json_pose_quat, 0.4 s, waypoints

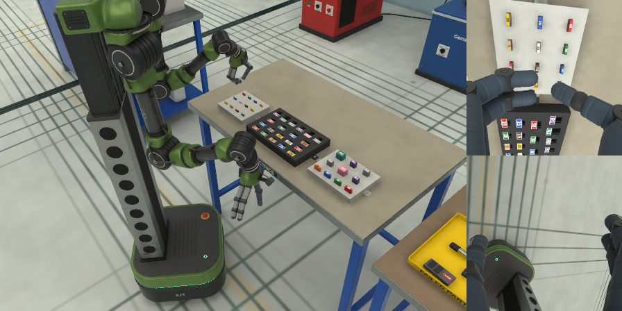R 378 -446 85, -14 -44 -89, -57 -70 44, 126, tips 0 -75 146, 12 74 147, -12 74 147. L 408 265 149, 6 4 -100, 83 55 7, 13, tips 0 16 130, 12 -15 130, -12 -15 130. Base. Camera 344 -1299 1080, 0 75 -66, 100 -6 -7
{"right": {"position": [0.378, -0.446, 0.085], "rotation": [0.236, 0.922, -0.307, 0.000], "gripper": 0.126, "thumb": [0.000, -0.075, 0.146], "index": [0.012, 0.074, 0.147], "middle": [-0.012, 0.074, 0.147]}, "left": {"position": [0.408, 0.265, 0.149], "rotation": [0.017, 0.474, 0.880, 0.029], "gripper": 0.013, "thumb": [0.000, 0.016, 0.130], "index": [0.012, -0.015, 0.130], "middle": [-0.012, -0.015, 0.130]}, "base": [0.000, 0.000, 0.000]}

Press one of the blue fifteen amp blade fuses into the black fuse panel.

{"right": {"position": [0.378, -0.445, 0.078]}, "left": {"position": [0.408, 0.265, 0.141], "gripper": 0.014}}
